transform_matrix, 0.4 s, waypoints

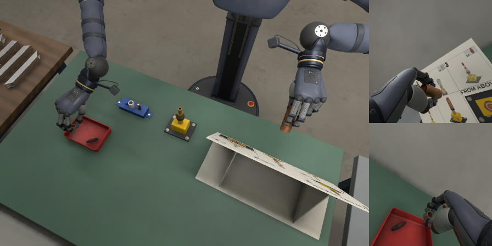R 688 -428 84, 45 -13 -89, 85 -26 47, 12, tips 15 32 124, 24 59 126, 6 59 125, -10 43 56, -22 42 51. L 519 219 244, 47 6 -88, -87 -12 -47, 20, tips 14 -28 123, 25 -63 125, 6 -62 125, -10 -43 56, -22 -42 51. Camera 909 49 830, -43 -15 -89, -33 94 0
right matrix: 0.291 0.847 0.446 0.688 0.957 -0.258 -0.134 -0.428 0.002 0.465 -0.885 0.084; gripper: 0.012; thumb: 0.015 0.032 0.124; index: 0.024 0.059 0.126; middle: 0.006 0.059 0.125; ring: -0.010 0.043 0.056; little: -0.022 0.042 0.051
left matrix: 0.133 -0.873 0.469 0.519 -0.991 -0.119 0.060 0.219 0.003 -0.473 -0.881 0.244; gripper: 0.020; thumb: 0.014 -0.028 0.123; index: 0.025 -0.063 0.125; middle: 0.006 -0.062 0.125; ring: -0.010 -0.043 0.056; little: -0.022 -0.042 0.051

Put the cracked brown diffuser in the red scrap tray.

right matrix: 0.286 0.851 0.441 0.688 0.958 -0.255 -0.131 -0.427 0.001 0.460 -0.888 0.031; gripper: 0.000; thumb: 0.016 0.043 0.121; index: 0.022 0.053 0.124; middle: 0.006 0.055 0.123; ring: -0.011 0.042 0.056; little: -0.022 0.041 0.051
left matrix: 0.125 -0.880 0.459 0.519 -0.992 -0.112 0.055 0.219 0.003 -0.462 -0.887 0.244; gripper: 0.005; thumb: 0.016 -0.045 0.119; index: 0.022 -0.053 0.122; middle: 0.006 -0.054 0.121; ring: -0.010 -0.042 0.056; little: -0.021 -0.041 0.052
